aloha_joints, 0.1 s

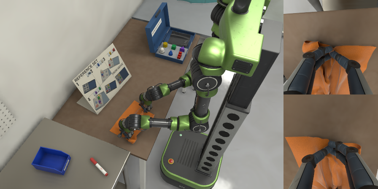R joints -52 4 88 -36 -73 -114, 404 93 17, 0 1 -100, -99 14 0, 0, tips 0 -3 144, 12 2 145, -12 2 146. L joints 21 -12 104 22 -58 145, 436 321 18, 0 0 -100, 99 -14 0, 0, tips 0 6 146, 12 -4 147, -12 -5 147. Torso joints 696. Base. Camera 48 952 1363, 25 -57 -78, -92 -40 -1
[0.372, -0.203, 1.820, 0.386, -1.016, 2.522, 0.00, 0.000, 0.006, 0.146, 0.012, -0.004, 0.147, -0.012, -0.005, 0.147, -0.907, 0.075, 1.529, -0.626, -1.266, -1.998, 0.00, 0.000, -0.003, 0.144, 0.012, 0.002, 0.145, -0.012, 0.002, 0.146, 0.696, 0.000, 0.000, 0.000]

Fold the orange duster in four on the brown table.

[0.372, -0.206, 1.873, 0.374, -1.064, 2.544, 0.00, 0.000, -0.017, 0.133, 0.012, 0.012, 0.139, -0.012, 0.014, 0.138, -0.907, 0.072, 1.585, -0.617, -1.311, -2.032, 0.00, 0.000, 0.015, 0.134, 0.012, -0.012, 0.138, -0.012, -0.013, 0.138, 0.696, 0.000, 0.000, 0.000]
